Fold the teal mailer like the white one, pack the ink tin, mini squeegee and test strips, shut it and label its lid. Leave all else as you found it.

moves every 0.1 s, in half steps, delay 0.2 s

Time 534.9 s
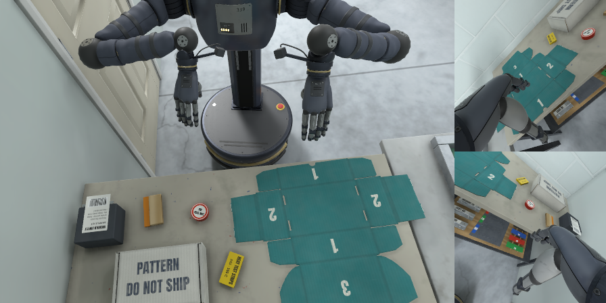C561 R455709405500600500489500401096t515488623i521606624m504606625r487607622l472604602e378672437 L539691378500600500511500599096t515512623i521394624m504394625r487393622l472396602e607680431

hold
R500494500 L500494500
R500482500e500482500 L500482500e500482500
R500464500e500466500 L500464500e500466500
R499452502e500454500 L500450500e500454500
R499446502e500450500 L499446502e498450499
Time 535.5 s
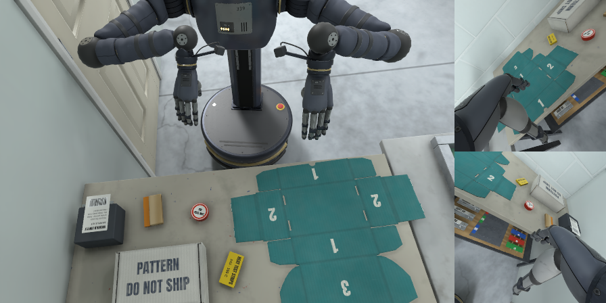C561 R455704405500600500489500401096t515488623i521606624m504606625r487607622l472604602e378668437 L539687378500600500511500599096t515512623i521394624m504394625r487393622l472396602e607676431

R500448500e500450500 L499448502e498450499
R500450500e500452500 L500450500e500452500
R500458500e500454500 L500456500e502456501
R500470500e499462502 L500470500e504462505
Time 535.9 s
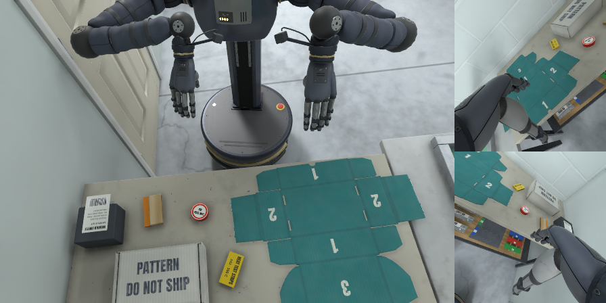C561 R455695405500600500489500401096t515488623i521606624m504606625r487607622l472604602e378660437 L539677378500600500510500599096t515512623i521394624m504394625r487393622l472396602e607668431

R500486500 L500488500
hold
hold
hold
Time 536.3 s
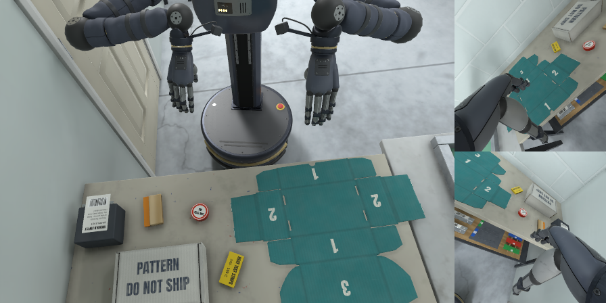C561 R455690405500600500489500401096t515488623i521606624m504606625r487607622l472604602e378653437 L539672378500600500511500599096t515512623i521394624m504394625r487393622l472396602e607661431

hold
B499500501
B493500509
B482500524
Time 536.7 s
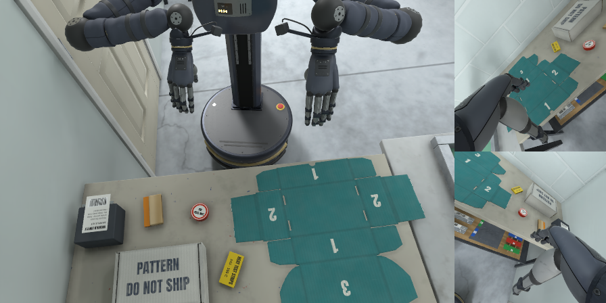C561 R455689405500600500489500401096t515488623i521606624m504606625r487607622l472604602e378653437 L539672378500600500511500599096t515512623i521394624m504394625r487393622l472396602e607661431

R504498505 L504498505 B469499543
L507494512 B458498557
R506494509 L507494512 B450497566
L503496507 B448497568
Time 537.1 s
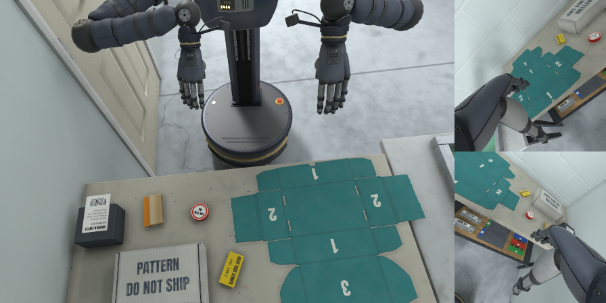C561 R467690413500600500500500400096t515488623i521606624m504606625r487607622l472604602e387653437 L554672395500600501500499600096t515512623i521394624m504394625r487393622l472396602e616661456

B450497566
B455497558
B464498546
L498502496 B476499530
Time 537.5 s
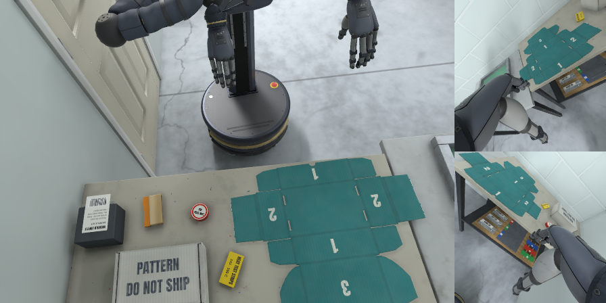C561 R485689430500600500518500402096t515488623i521606624m504606625r487607622l472604602e400653438 L573672428500600500482500598096t515512623i521394624m504394625r487393622l472396602e623661492

R498502496 B489500513
R496504492 L495504489 B500500509
B508500519
B513500537
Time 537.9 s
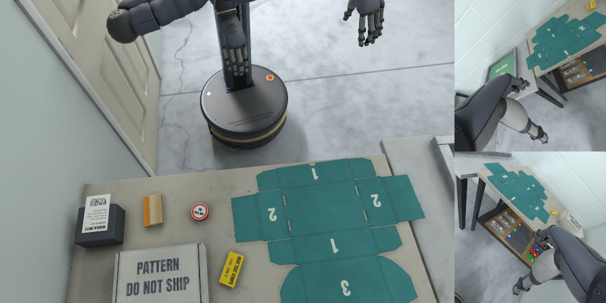C561 R492689438500600500526500403096t515488623i521606624m504606625r487607622l472604602e408653440 L580672443500600500474500597096t515512623i521394624m504394625r487393622l472396602e625661517

R506500502 L508500503 B517500553
B520501563
R504500501 B522501570
B523501573
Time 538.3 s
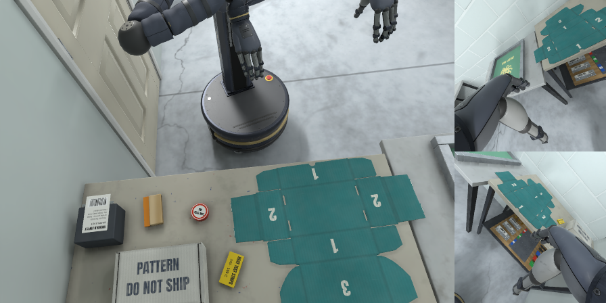C561 R509689433500600500539500408096t515488623i521606624m504606625r487607622l472604602e426653424 L596672450500600500461500592096t515512623i521394624m504394625r487393622l472396602e630661529

L500500500 B523501572
B522501568
B519501559
B515501548
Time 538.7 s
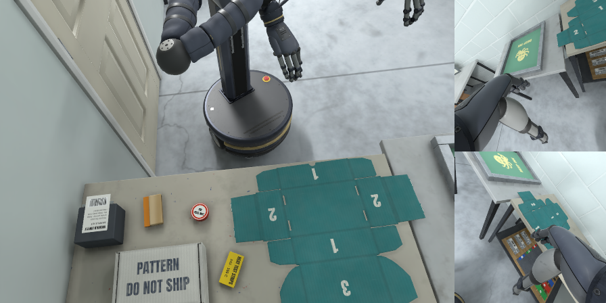C561 R536689431500600500557500418096t515488623i521606624m504606625r487607622l472604602e456653404 L617672464500600500443500582096t515512623i521394624m504394625r487393622l472396602e634661550

L496498499 B511500533
R496498499 B506500515
R494498498 L495498497 B504500499
B508500484
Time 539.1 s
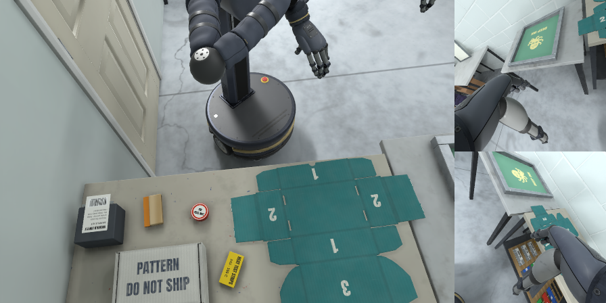C561 R550689432500600500565500424096t515488623i521606624m504606625r487607622l472604602e473653397 L627672474500600500435500576096t515512623i521394624m504394625r487393622l472396602e634661560

B516500470
L502502494 B523499457
R503504492 B529499446
R499502494 L500502493 B535498438
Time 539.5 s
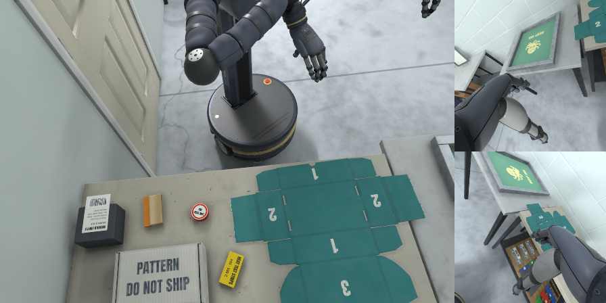C561 R546689426500600500561500420096t515488623i521606624m504606625r487607622l472604602e469653396 L626672463500600500439500580096t515512623i521394624m504394625r487393622l472396602e638661552

L497498498 B539498432
B542497426
R498502499 B543497424
L497500498 B542497424
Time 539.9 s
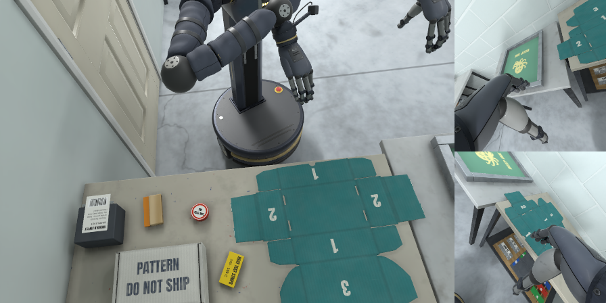C561 R532689403500600500542500409096t515488623i521606624m504606625r487607622l472604602e449653391 L618672422500600500458500591096t515512623i521394624m504394625r487393622l472396602e649661503

B540497429
B537498433
L501498503 B533498442
B527498451
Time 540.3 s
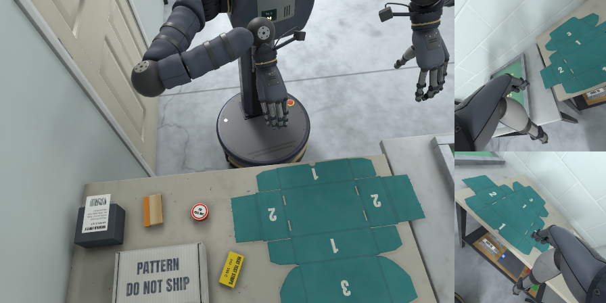C561 R516690386500600500524500403096t515488623i521606624m504606625r487607622l472604602e434653390 L604672388500600500476500597096t515512623i521394624m504394625r487393622l472396602e651661467

B521499463
R501498503 L501498506 B514499477
B506500489
R505498503 L505498506
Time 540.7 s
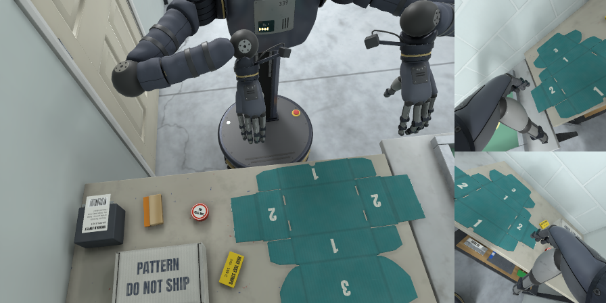C561 R503690376500600500510500401096t515488623i521606624m504606625r487607622l472604602e421653392 L590672366500600501490499599096t515512623i521394624m504394625r487393622l472396602e647661435

R504498505
R501498503 L501498503
hold
hold
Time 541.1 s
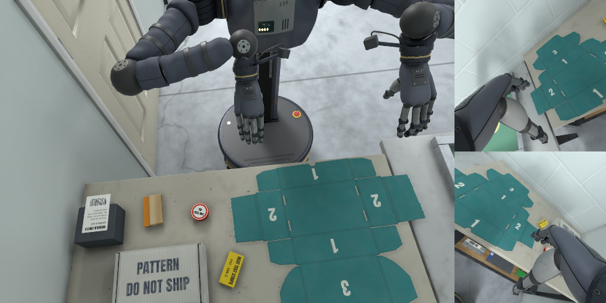C561 R502689376500600500509500400096t515488623i521606624m504606625r487607622l472604602e420653392 L590672366500600500490500600096t515512623i521394624m504394625r487393622l472396602e646661432

hold
hold
hold
Le495516494
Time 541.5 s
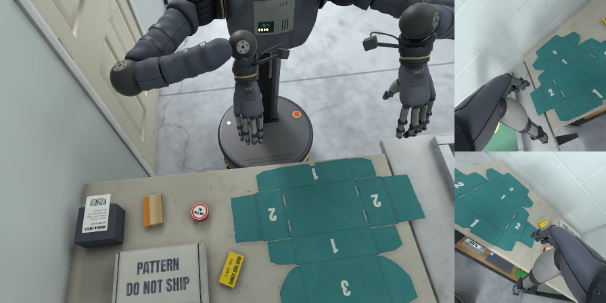C561 R502689376500600500509500400096t515488623i521606624m504606625r487607622l472604602e420653392 L590672365500600500491500600096t515512623i521394624m504394625r487393622l472396602e646661431

Le486534485
Le477548477
Le474550478
Le469550474
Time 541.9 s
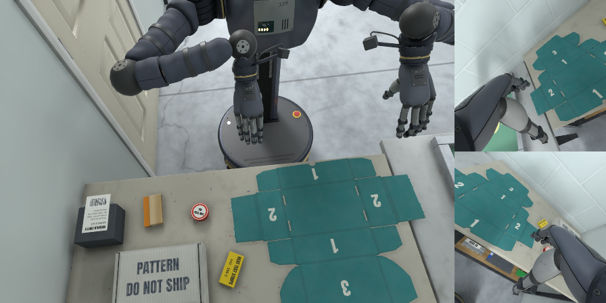C561 R502689376500600500509500400096t515488623i521606624m504606625r487607622l472604602e420653392 L590672365500600500491500600096t515512623i521394624m504394625r487393622l472396602e645664430

Le470544477
hold
hold
hold
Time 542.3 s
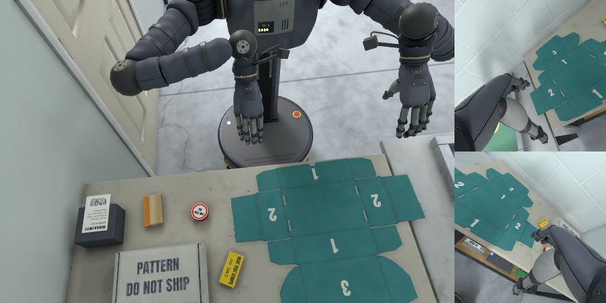C561 R502689376500600500509500400096t515488623i521606624m504606625r487607622l472604602e420653392 L590672365500600500491500600096t515512623i521394624m504394625r487393622l472396602e638675425

R501502496 L501504496498500499500t500499500i500501500m500501500r500501500
R503516461491496499500 L509530470490504500500t500491501i500509501m500509500r500509500l500507504e516506526
R505532421483492496500 L516558441482508502500t500489501i500513501m500512500r500512500l500509505e523520545
R506538402480492494500 L522574425477510501500t500485501i500514501m500512500r500512500l500509504e516536545
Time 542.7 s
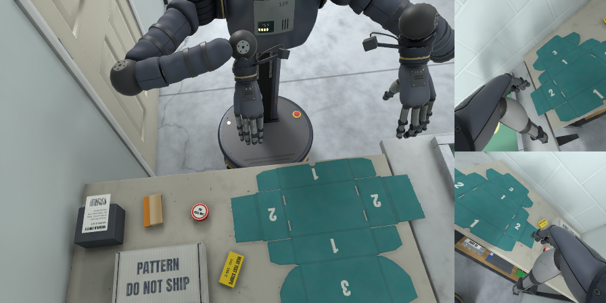C561 R502690373500600498510498401096t515488623i521606624m504606625r487607622l472604602e419654392 L590674363500600497492503600096t515509624i521398625m504396625r488396622l472397603e639676427

R508540399479490495500 L521576423476508500500t500487500i500512500m500512500r500512500l501510504e505552539
R507540401479490495500 L521576423476508500500t500488500i500511500m500512500r500512500l501508502e496552531
R506538400477490494500 L521576423474510502500t500487500i500511500m500512500r500512500l500513502
R506540400477492494500 L523576424473510501500t500488500i500512500m500512500r500512500l500513500
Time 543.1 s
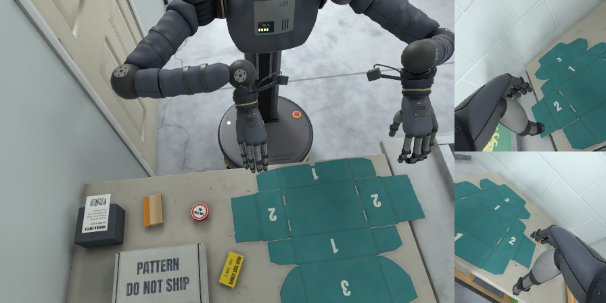C561 R504699351504599484517484403096t515488623i521606624m504606625r487607622l472604602e417660394 L595690346499598481498519598063t515492624i521415626m504413625r488413622l473410609e641685434

R506540400477492494500e507528500 L523576424473508501500t500497500i500501500m500501500r500506500l500506500
R508540399477490494500e512524496 L523576424474508502500t501485498i500508499m500504499r500506500l500505500
R508540399477490494500 L521578423476510500500t500498500i500503500m500505500r500504500
R507540401479490495500 L521578423474510499500t500498500m500505500
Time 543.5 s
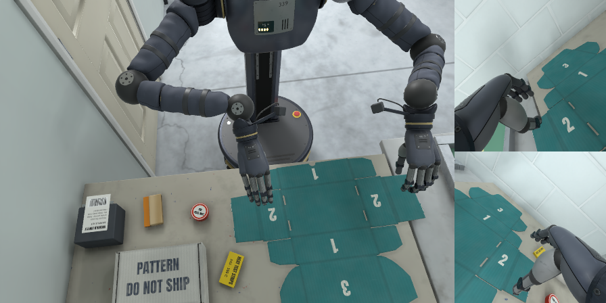C561 R506707330509595470522468408096t515488623i521606624m504606625r487607622l472604602e419666394 L599705330496593464504536593044t515481624i521423626m504421625r488423622l473422609e638693438

R506540400480490494500 L521578423473508501500t499501500i500501500m500500501
R506540400478490493500 L523576424474508502500t500501500i500500499m500501500
R508540399477492494500e544538489 L520572429477508501500i500500499
R508538399477492494500e555538487 L514544454483504500500i500499500
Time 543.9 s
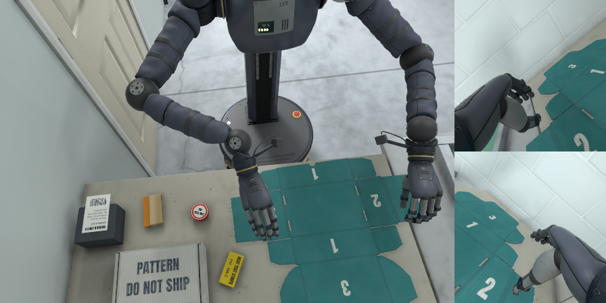C561 R508715308516589457527455415096t515488623i521606624m504606625r487607622l472604602e425674392 L604721313493586449511551585037t515478624i521428625m504425626r488426622l472424609e632699435

R508536406479492495500e561542489 L507516483m500501500
R503524442486494495500e542534495
L499500502500500500500
L500498500
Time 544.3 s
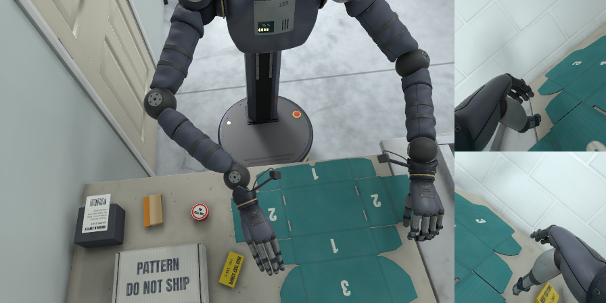C561 R509723290521582447530443423096t515488623i521606624m504606625r487607622l472604602e436681390 L606727307491582443512558581037t515479624i521427625m504427625r488426622l472424609e629700432

hold
hold
hold
Le492512502
Le478528504
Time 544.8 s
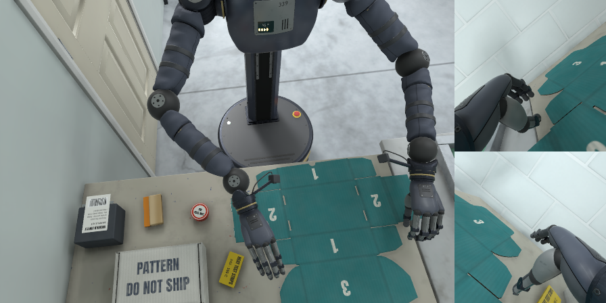C561 R509722289521582447530442424096t515488623i521606624m504606625r487607622l472604602e436681390 L606727307491582443512558581037t515479624i521427625m504427625r488426622l472424609e629699431

Le468536505
R500500500 Le463538504
L500500500e458538501
Le454536500
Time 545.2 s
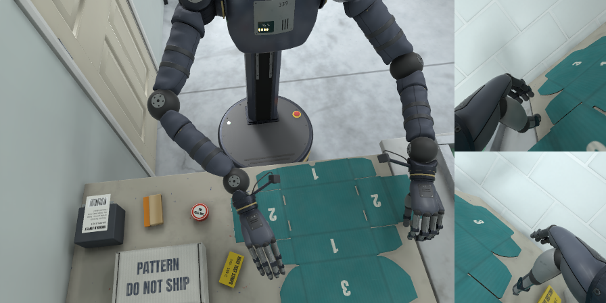C561 R509722289521582447530442424096t515488623i521606624m504606625r487607622l472604602e436681390 L605727307491582443512558581037t515479624i521427625m504427625r488426622l472424609e623706432

Le451534498
Le447534496
Le447530493
hold
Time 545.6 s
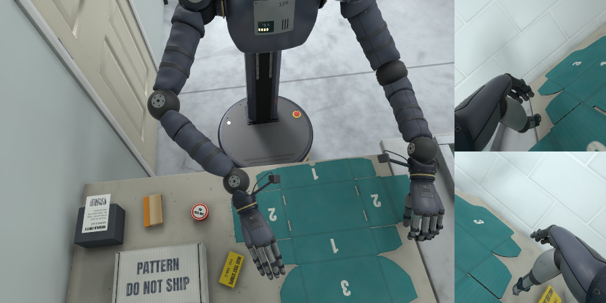C561 R509722289521582447530442424096t515488623i521606624m504606625r487607622l472604602e436681390 L605727307491582443512558581037t515479624i521427625m504427625r488426622l472424609e616712432

L500500500
hold
hold
hold
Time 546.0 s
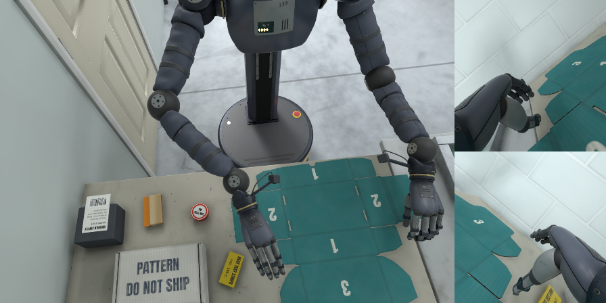C561 R509722289521582447530442424096t515488623i521606624m504606625r487607622l472604602e436681390 L605727307491582443512558581037t515479624i521427625m504427625r488426622l472424609e609715431

hold
Re504522508
Re506540516
Re511548520
